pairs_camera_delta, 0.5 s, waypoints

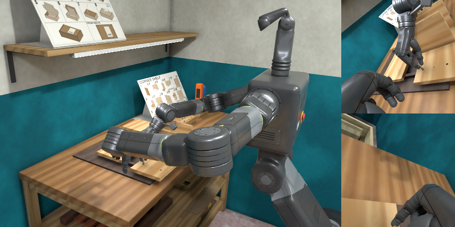R -119 195 1277, -8 95 31, -86 9 -50, 0, tips 16 38 124, 16 55 126, 7 45 63, -10 43 56, -22 42 51. L -159 182 1039, -6 82 57, 7 57 -82, 39, tips 15 -20 124, 24 -74 125, 6 -74 125, -10 -40 65, -21 -39 59. Base. Camera 689, 3 -94 -34

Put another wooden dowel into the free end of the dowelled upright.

R: position x=-1 y=+6 z=+2 rotation rx=+0.1 ry=-0.1 rz=+0.2 thumb thumb_x=+1 thumb_y=+11 thumb_z=-3 index index_x=+2 index_y=-11 index_z=-4 middle middle_x=+0 middle_y=+0 middle_z=+0 ring ring_x=+0 ring_y=+0 ring_z=+0 little little_x=+0 little_y=+0 little_z=+0 | L: position x=+0 y=+0 z=+0 grip=-1 thumb thumb_x=+0 thumb_y=+0 thumb_z=+0 index index_x=+0 index_y=+0 index_z=+0 middle middle_x=+0 middle_y=-1 middle_z=+0 ring ring_x=+0 ring_y=+0 ring_z=+0 little little_x=+0 little_y=+0 little_z=+0 | base forward=+0 left=+0 turn_left=+0.0
